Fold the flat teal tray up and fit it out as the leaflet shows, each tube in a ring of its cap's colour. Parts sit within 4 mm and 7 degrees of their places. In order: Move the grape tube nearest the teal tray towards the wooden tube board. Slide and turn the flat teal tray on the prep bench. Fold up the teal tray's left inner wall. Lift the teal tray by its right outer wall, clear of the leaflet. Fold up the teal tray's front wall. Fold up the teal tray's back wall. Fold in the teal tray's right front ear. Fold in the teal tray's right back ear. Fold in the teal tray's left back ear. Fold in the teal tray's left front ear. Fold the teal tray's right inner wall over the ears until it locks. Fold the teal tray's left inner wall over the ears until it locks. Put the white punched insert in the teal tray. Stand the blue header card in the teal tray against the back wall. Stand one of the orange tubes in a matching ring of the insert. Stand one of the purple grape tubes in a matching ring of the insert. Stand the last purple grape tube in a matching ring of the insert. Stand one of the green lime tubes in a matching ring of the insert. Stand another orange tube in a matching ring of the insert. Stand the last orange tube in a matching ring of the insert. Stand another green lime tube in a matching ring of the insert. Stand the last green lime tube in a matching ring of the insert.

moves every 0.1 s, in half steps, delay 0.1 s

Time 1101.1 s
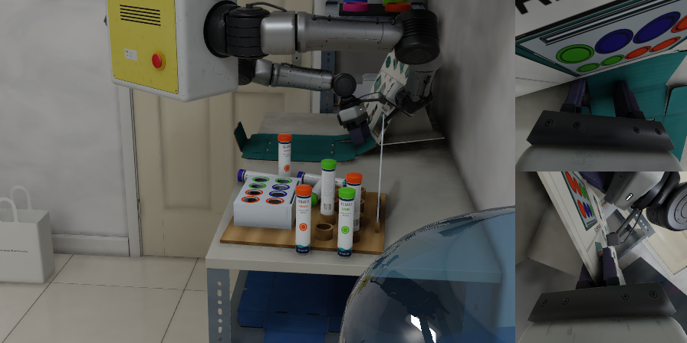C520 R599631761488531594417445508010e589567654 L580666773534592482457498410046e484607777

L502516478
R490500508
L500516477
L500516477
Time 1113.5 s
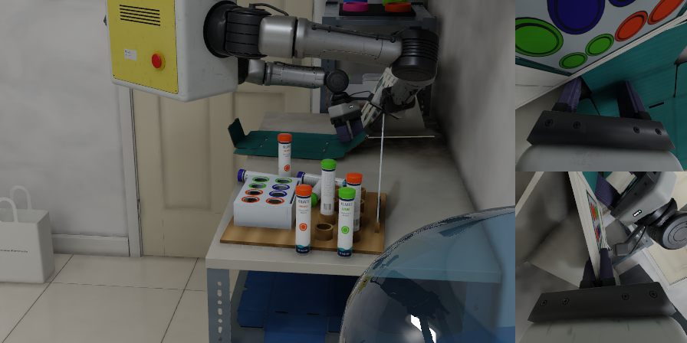C520 R591635761494536593412453512003e588576648 L572665776528593475434500425059e479608784

hold
hold
hold
hold
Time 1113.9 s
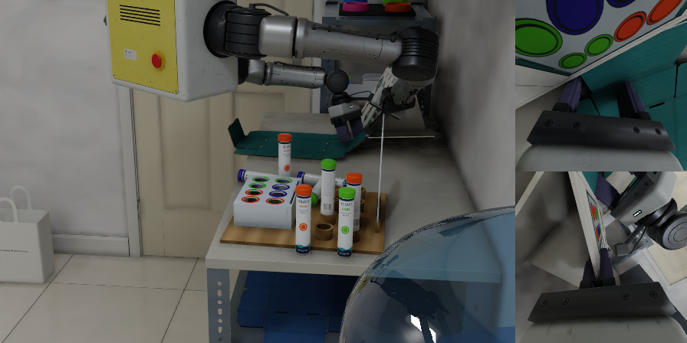C520 R591635761494537593412453512003e588576648 L572665776528593475433500425059e479608784

hold
hold
hold
hold
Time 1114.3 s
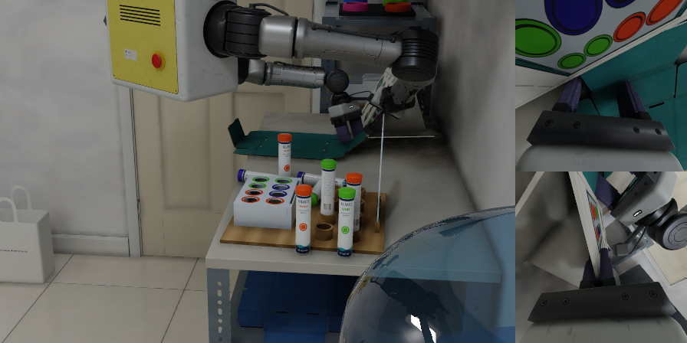C520 R591635762494537593413453513003e588576648 L572665776528593475433500425059e479608784

R493494503501498506500 L498510492
R492492505 L499510490
R491490506499498506500 L500510488
R490490505 L498512487
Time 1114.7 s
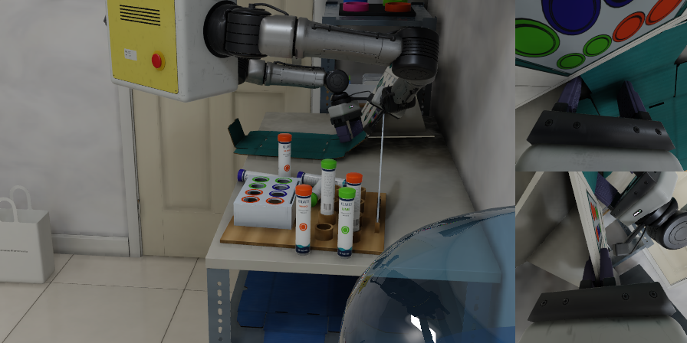C520 R591634762494537593413453513003e588575649 L572665776528593475434500425059e479608784

R490490505500498507500 L500514486
R490492505500500507500 L501510487
R489492507500498507500 L501508487
R489492507500498507500 L501510487
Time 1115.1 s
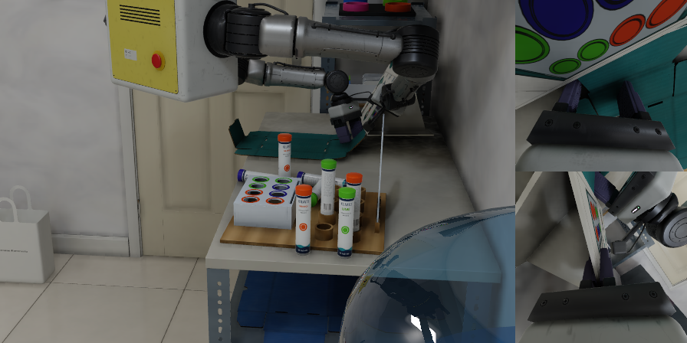C520 R591633762494538592413452514003e588574649 L572665775527593475434499425059e479609784

R489492507500498507500 L503510488
L503512488
L504512486
R490496505502498508500
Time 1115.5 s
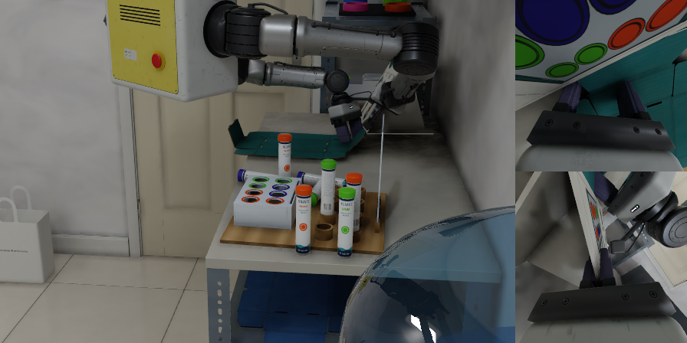C520 R591633762493539592413452514003e589573649 L572665774527593475434499425059e479609784

L501512487
L501512487
hold
L501514487
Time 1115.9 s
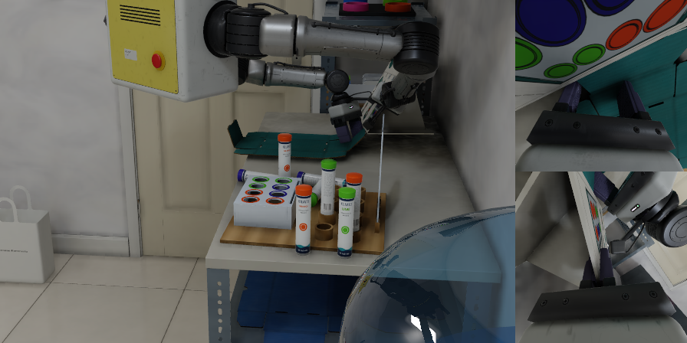C520 R591632762493538592414452514003e589572650 L572664774527593475434498424058e479609784

hold
L502512485
hold
L502516485
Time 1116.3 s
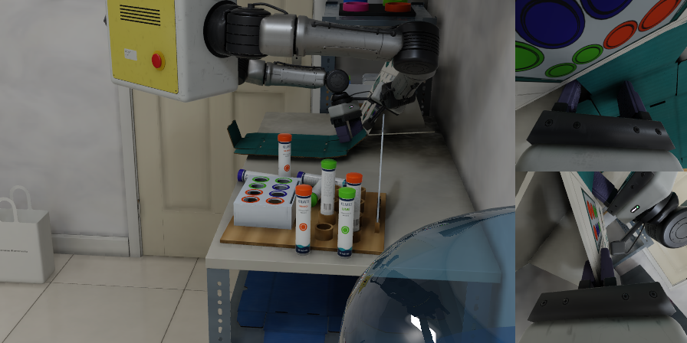C520 R591632762493538592413452513005e589573649 L572664774527593475435498424060e479609784

L502512482
hold
R486500508 L503512483
hold
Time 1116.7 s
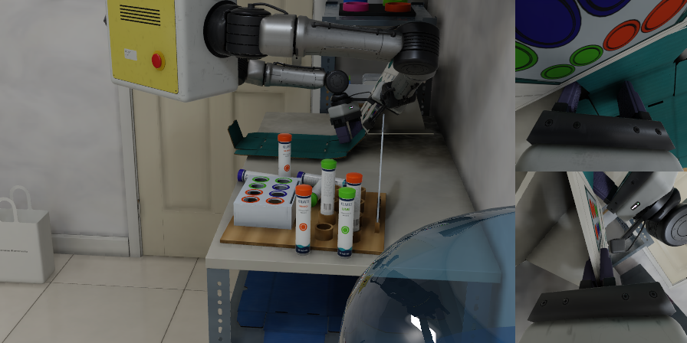C520 R591632762493538592414451513003e589572649 L571665773526593475435498424059e478609784

L504510482
hold
L502516482
L504514479
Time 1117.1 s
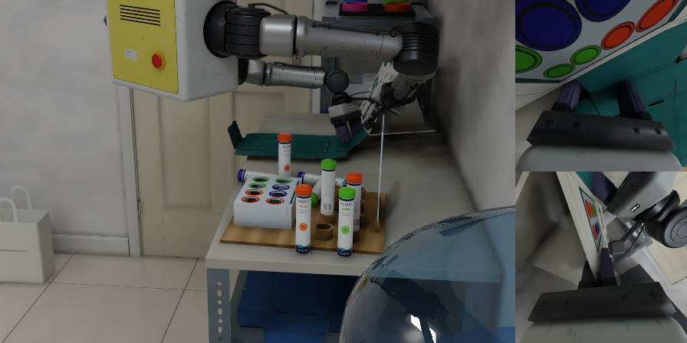C520 R591632762493537593413452513004e589573649 L572665773527593475435498424061e478609784

hold
L503510480
L503510480
hold
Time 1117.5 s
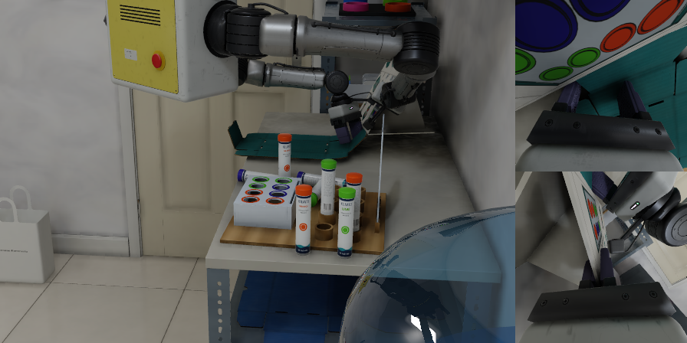C520 R591632762492537592413451512004e589573649 L571665772527593475435498424060e478610784

L504512482
hold
L503512480
hold
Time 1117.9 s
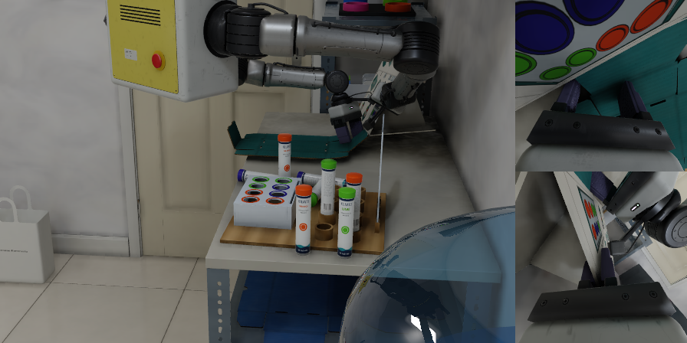C520 R590632762492537593413451512006e589573649 L572664772526593475435498424061e478610784

hold
hold
L504512479
hold
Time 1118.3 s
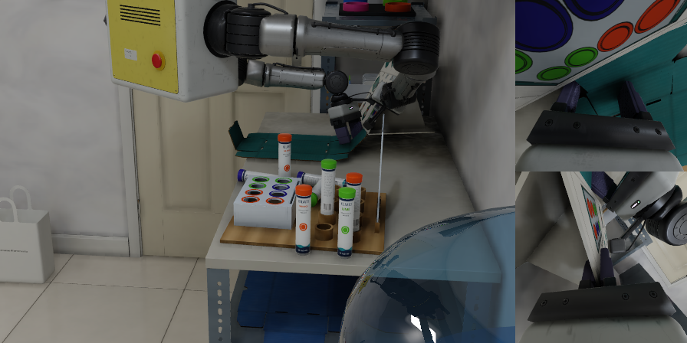C520 R591632762493537593413451512004e589573649 L571665772527593475436498424061e478610784

hold
hold
hold
hold
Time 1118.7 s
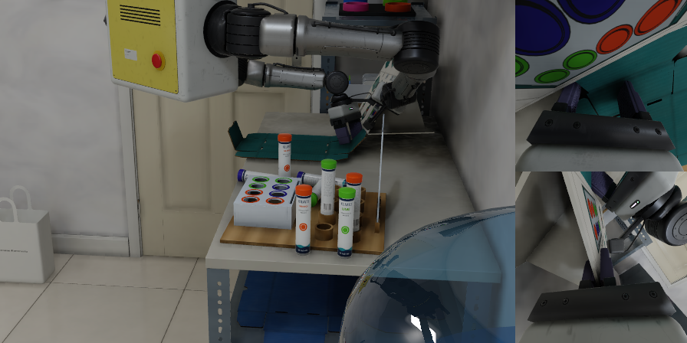C520 R591632762492537593413451512004e589573649 L571665771526593475435498424060e478610784

hold
hold
hold
hold
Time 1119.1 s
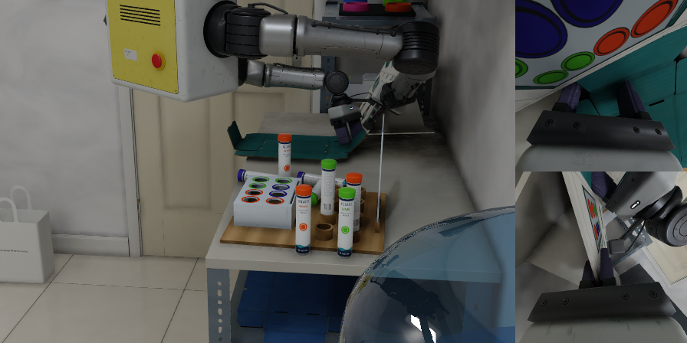C520 R591632762492537593413452512004e589573649 L571665771527593475435498424059e478610784

hold
hold
hold
hold
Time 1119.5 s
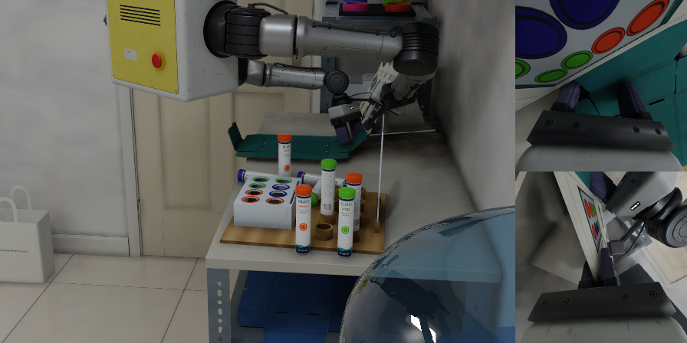C520 R590632762492536593413452511006e589573649 L571665771527593475435498424062e478610784

hold
hold
hold
hold
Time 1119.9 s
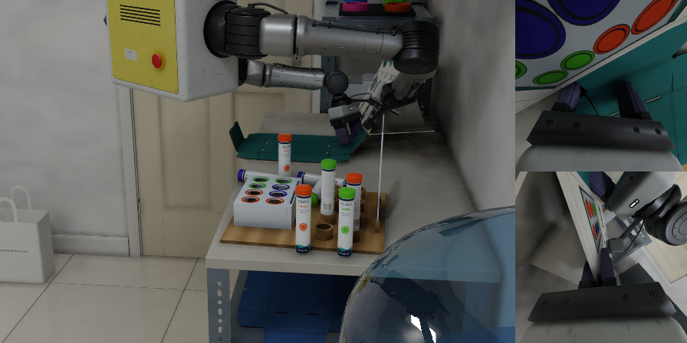C520 R591632762492536593414451512004e589573649 L571665771527593475435499424060e478610784

hold
L505510484
hold
L505510484
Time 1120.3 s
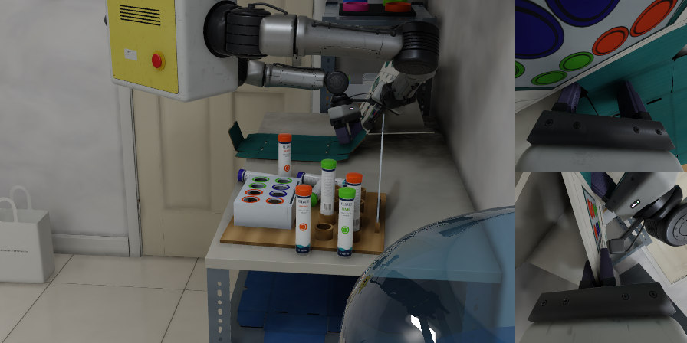C520 R591632762492537593414451512004e589573649 L571665771526593475435498424060e478610784

hold
L505512484
L505510484
L503512483
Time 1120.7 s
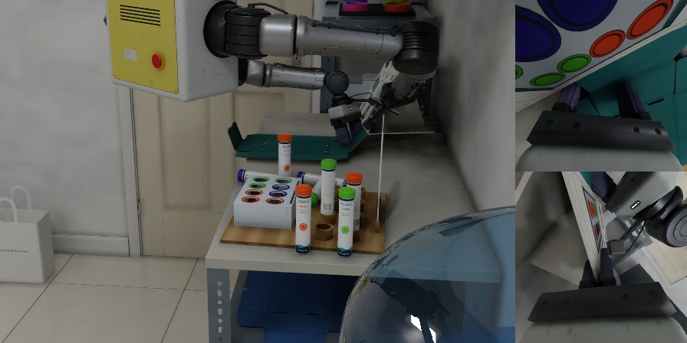C520 R591632762492537593413451512004e589573649 L571665771526593475435498424060e478610784

hold
L504514482
hold
R491500506 L504514482
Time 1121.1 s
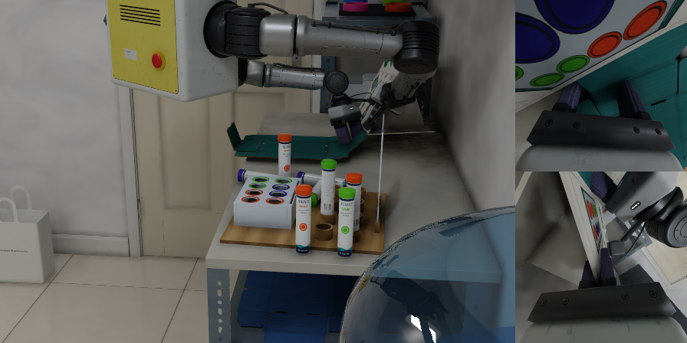C520 R590632762492537593413451512006e589573649 L571664770526593475435498424061e478610784

hold
L503510480
L504510479
hold
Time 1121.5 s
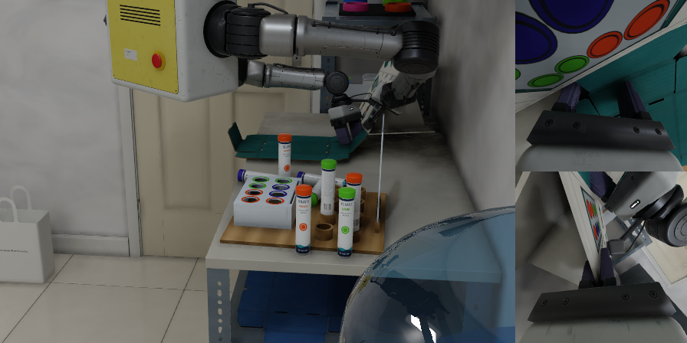C520 R591632762492537593413451512004e589572649 L571665770527593475435498424060e478610784

L503512480
L503512480
R489500510 L505512480
hold
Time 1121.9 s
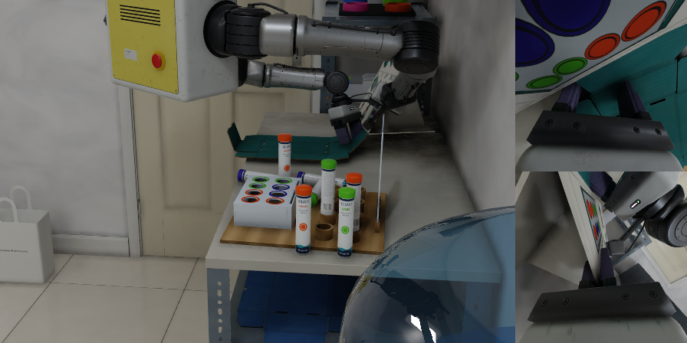C520 R590632762492536593414451511005e589572649 L571665769526593475435498424059e478610783

L504514479
L502514478
L503514476
hold
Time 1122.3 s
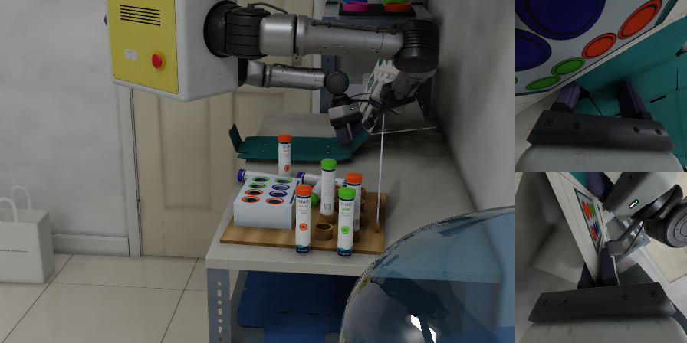C520 R590631762491535593414451510008e589572649 L571665769526593475435498424063e478610783

L503512476500506496507
L503512476
L502512473
hold
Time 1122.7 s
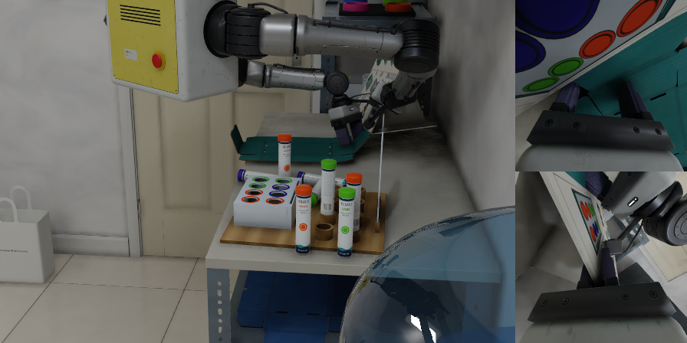C520 R590631762490534593414450509007e589572649 L571665768526593475435499424063e478610783

L502512473
R492508509
L503512472
L503512472499506497500
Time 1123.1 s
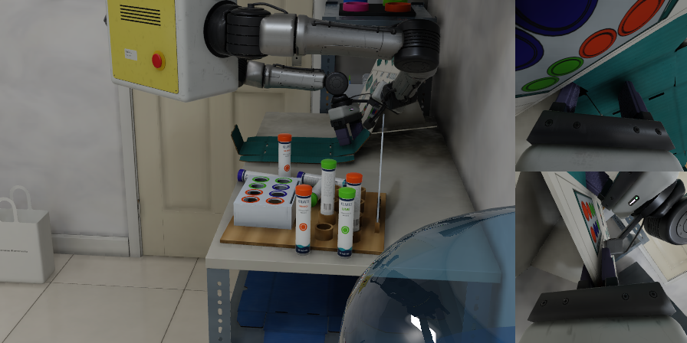C520 R590631762491534594414451509007e589571649 L571665768527593476435499424063e478611783

hold
L503514472
L503514472
hold
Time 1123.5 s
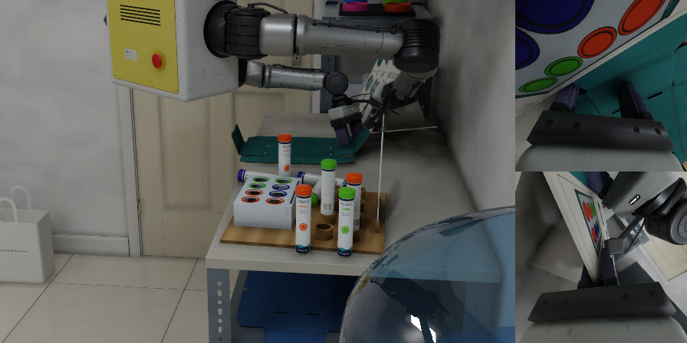C520 R590631761490534594414450509007e589571649 L571664768527593476436499423063e478611784

L503514472
hold
R490506513 L502514471
hold
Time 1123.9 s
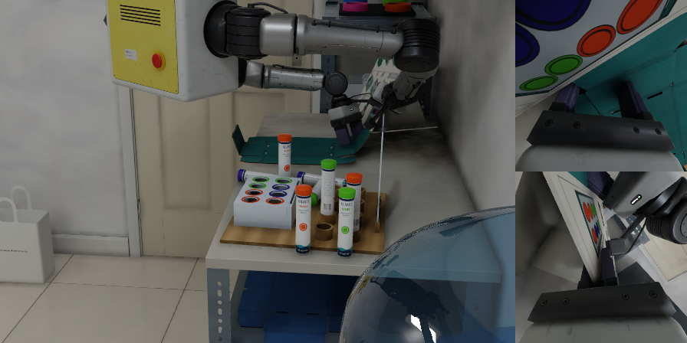C520 R591631761490534594414450509006e589571649 L571664767529593476436500423063e477611784

L503516469
R488508511
R487506513
hold
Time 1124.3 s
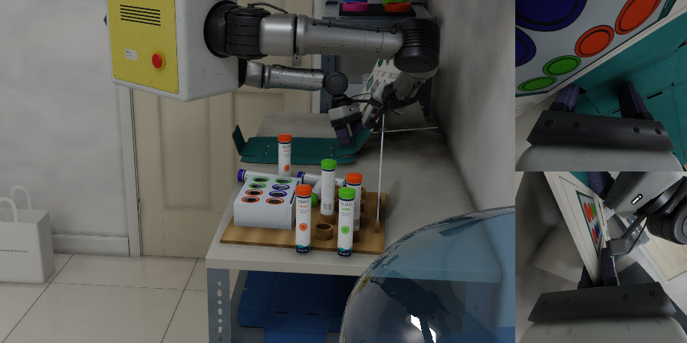C520 R591631761491534594413451509006e589571649 L572664767529593476436500423064e477611784

L500516469
hold
hold
hold
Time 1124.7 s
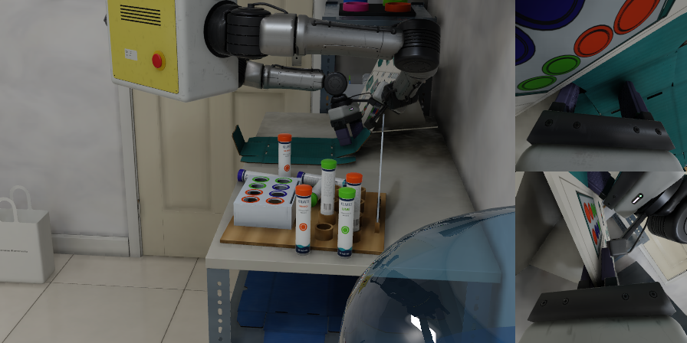C520 R591631761491534594414450509006e589571649 L572664767529593476436500423064e477611784

L502516471
hold
hold
hold
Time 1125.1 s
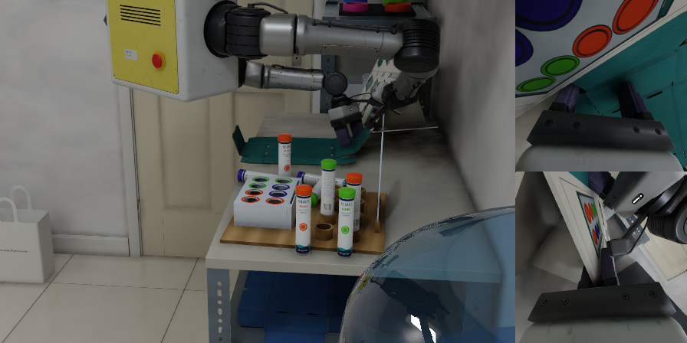C520 R591631761491534594414451509006e589571649 L572664766529593476436500424064e477612784

hold
hold
hold
hold
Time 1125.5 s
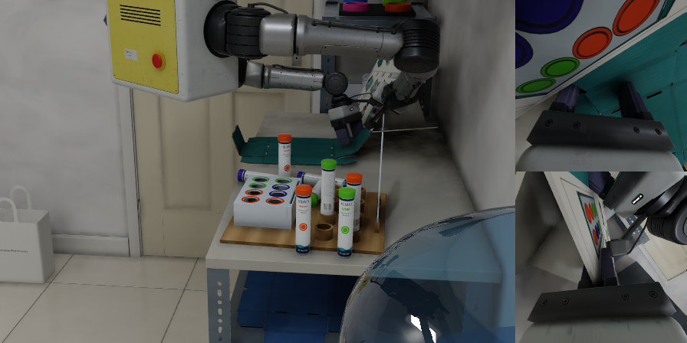C520 R591631761491534594414451509006e589571649 L571664766529593476436500423064e477611784

hold
hold
hold
hold
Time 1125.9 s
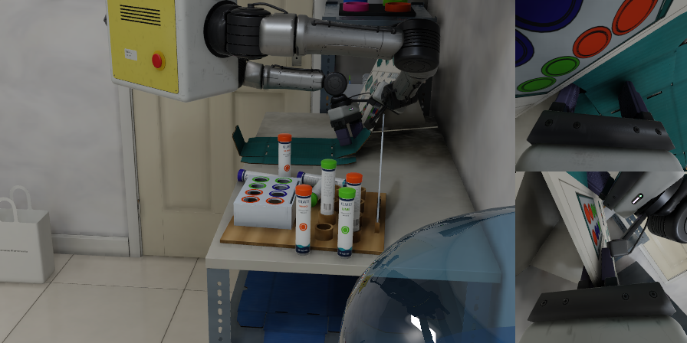C520 R591631761490534594414450509006e589571649 L572664766530592476436501423063e477612784

hold
hold
hold
R490506513 L501516475500506500500
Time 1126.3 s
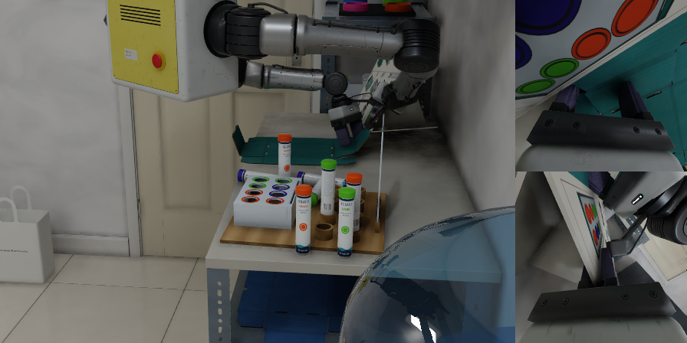C520 R591631761490534594414450509006e589571649 L572664766530592475435501424064e477612784

R492508514 L500516477499508502500
R494508513 L502516478497506498500
R493510512 L501516479498506496500
R494510510 L498516480497506498500
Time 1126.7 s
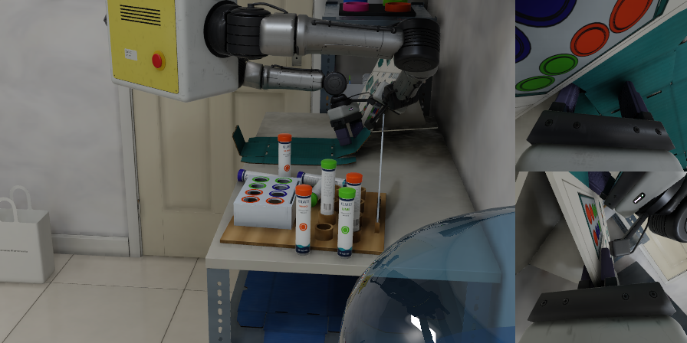C520 R591631761490533594414450509006e589571650 L572664766532591474435501424064e476612785

R496510510 L500514481495506497500
R499512509 L501514484497504493500
R500512507 L501514487498502492500
R500514504 L500514488498504492500
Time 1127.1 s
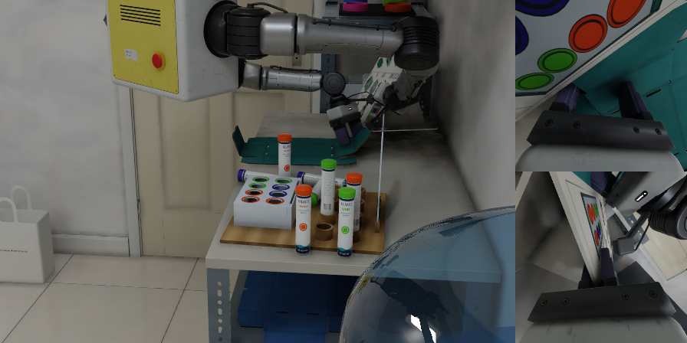C520 R592631762490533594414450508005e589570651 L571664766532590470434498425064e475613785

R500512504 L500512488498502492500
R501512503 L502512489499502490500
R501512503 L501512491
R502512504 L499512490500502493500
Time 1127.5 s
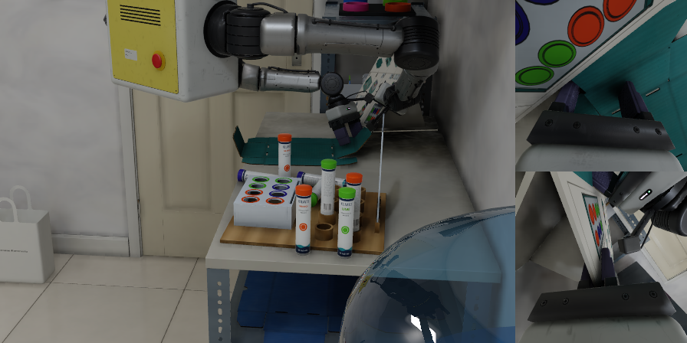C520 R592632762489533594414450508006e589570652 L571664767534588468434498425064e474614785

R503512502 L499512490
L498512487
R504512500
L500512486500502496500
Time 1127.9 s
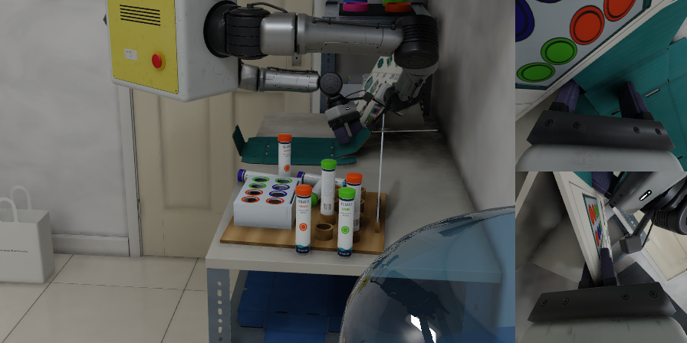C520 R592632762489533594414450508005e589570652 L571664767536587467434499425064e473614786

L499512483
hold
L497514482
L497514482
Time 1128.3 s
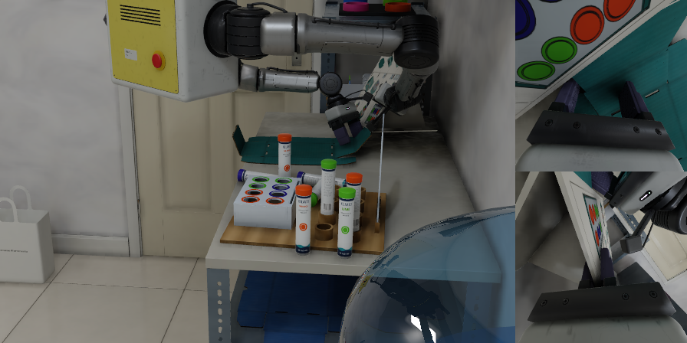C520 R592632762489533594414449507004e589569652 L571664767536587467434499425064e473614786

L497514482
L498514480
L497512479
L498512477
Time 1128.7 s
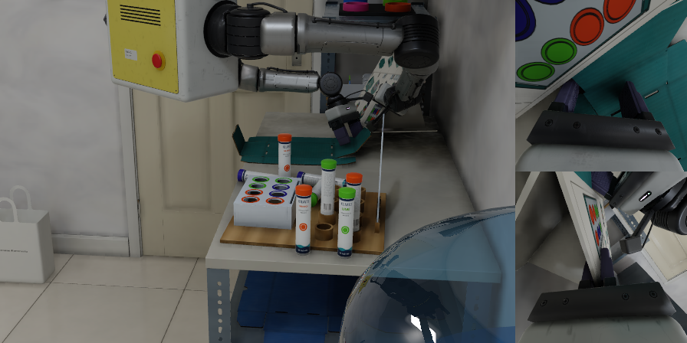C520 R592632762488533594414450507004e589569652 L571664767536587467434499425065e473615786

L498514477
L498514477
L498512477
L497512475
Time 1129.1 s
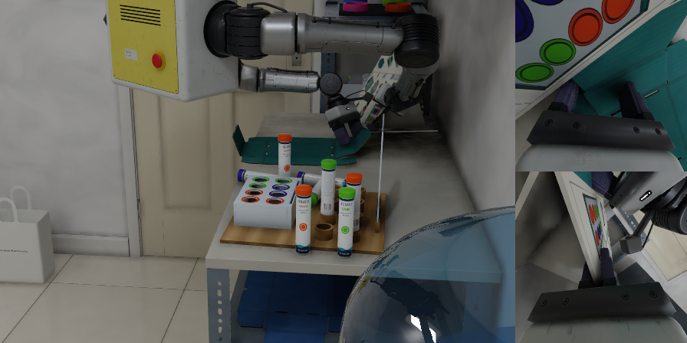C520 R592632762488534593414450507005e589569652 L571664766536587467434498425066e473615785

hold
L497514475
hold
L499512476
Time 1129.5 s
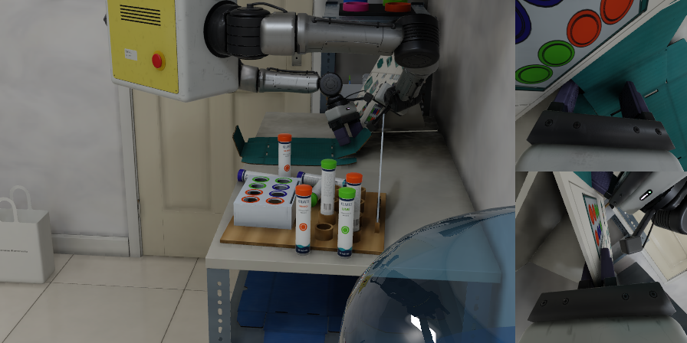C520 R592632762488534593414450507005e589569652 L571664766536587467434498425066e473615785

L498512473
hold
L497514475
L497512475
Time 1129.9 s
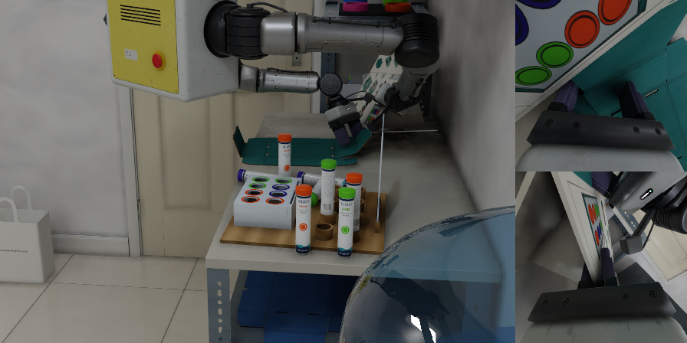C520 R592632762488533594414449507006e589569652 L571664765536587467434498425066e473615785

L497512475503504495490
hold
L499512476
L500514474
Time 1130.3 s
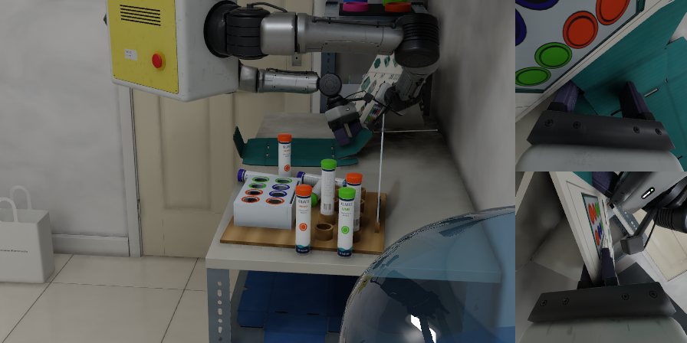C520 R592632762488534593414450508007e589569652 L571663765536587467435498424065e473615785

L498514473503506495496
hold
hold
L498516473
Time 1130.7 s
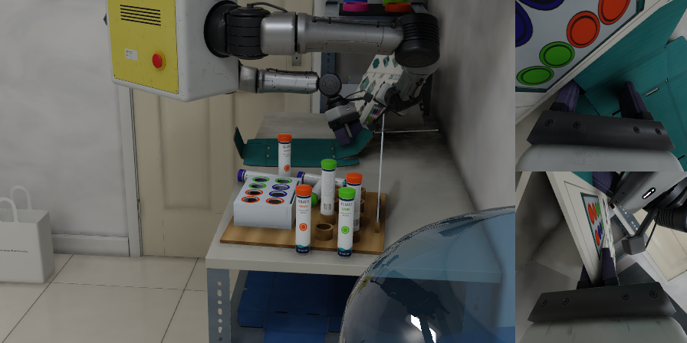C520 R592632762488534593414450508008e589569652 L571663765537587467435499424063e472616786

hold
L498514473
hold
hold
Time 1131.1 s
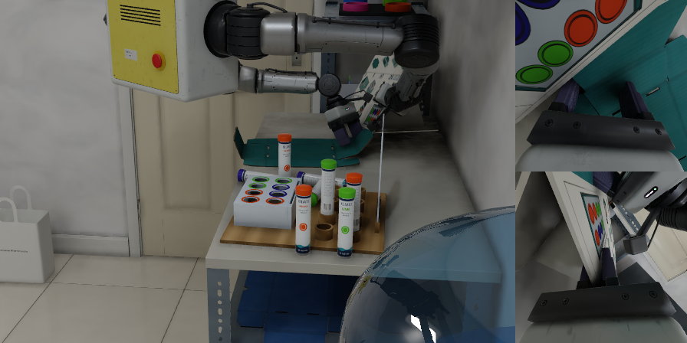C520 R592632762489534593414450508008e589569652 L571663764538586468435500424065e472616786

L498516473502508501505
hold
hold
hold
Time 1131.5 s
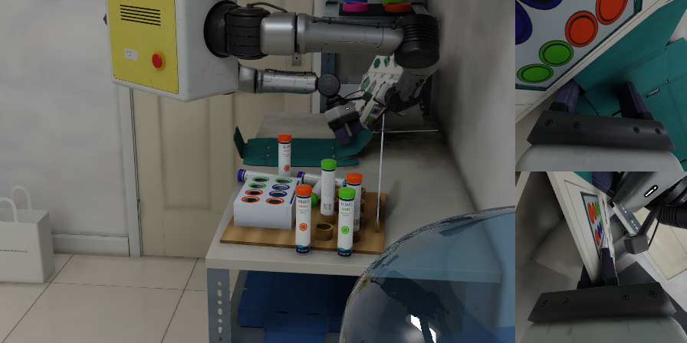C520 R593632762489533594414450508007e589570652 L571663765539586467435500424064e472616786

hold
hold
hold
hold
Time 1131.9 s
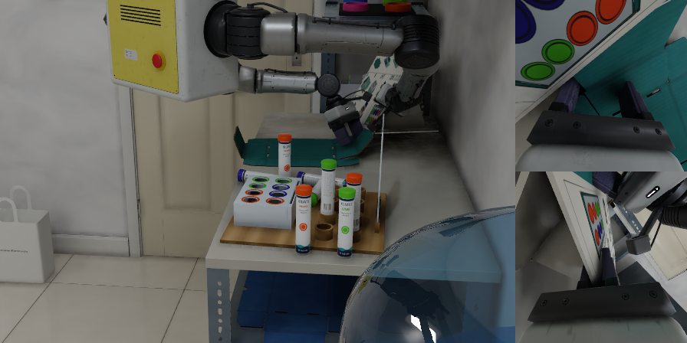C520 R593632761489533594414449508008e589569652 L572663765541586469435503424065e471616786

hold
hold
hold
hold
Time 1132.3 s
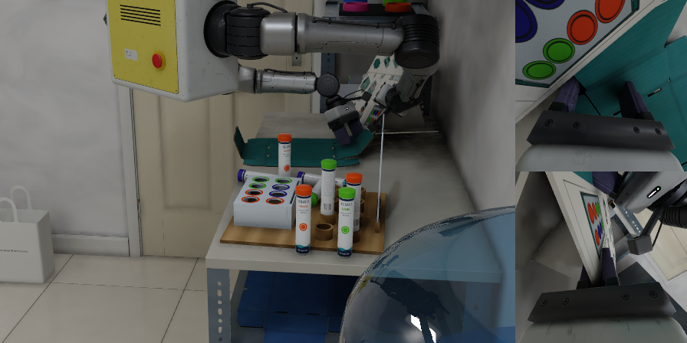C520 R593632761489534594414450508008e589569652 L571663765541586469435503424064e471616786

hold
hold
hold
hold
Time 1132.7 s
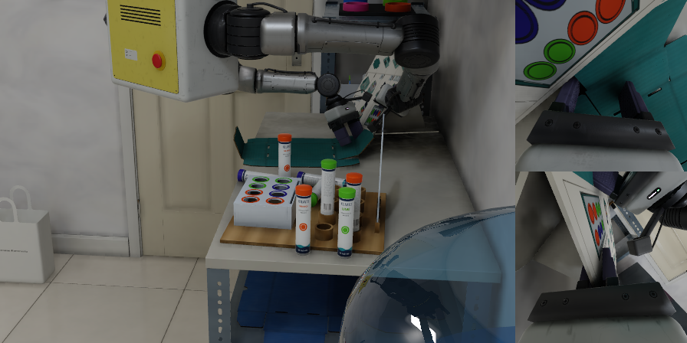C520 R593633761489534593414450508008e589569652 L571663765540586469435503424064e471616786

hold
hold
hold
L497516475
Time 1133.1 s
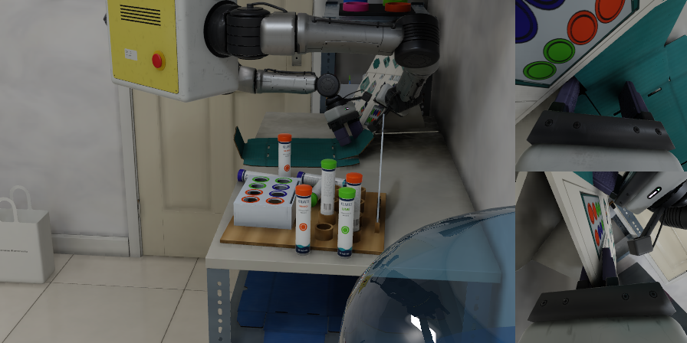C520 R593633761489534593414450508008e589569652 L571663765540586468435503424064e471616786

L496516476500506504508
L497514482500504504500
L496512483498504503510
L496510488498504503500
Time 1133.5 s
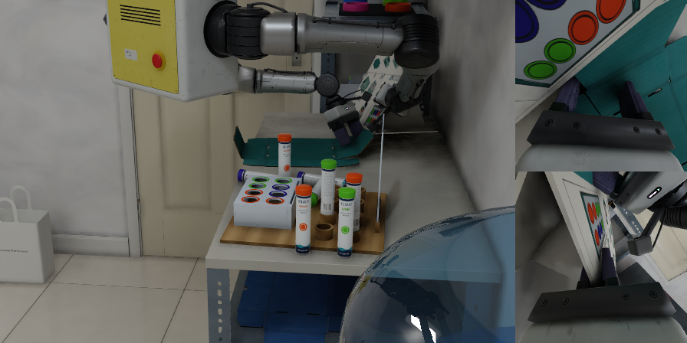C520 R593632761489534594414450508008e589569652 L571663765542586469436504423067e471617787

L500504496
R499512502 L501502498500502504500
R501512498489506503500 L499502497
R502514497491504504500 L499502494501502503500
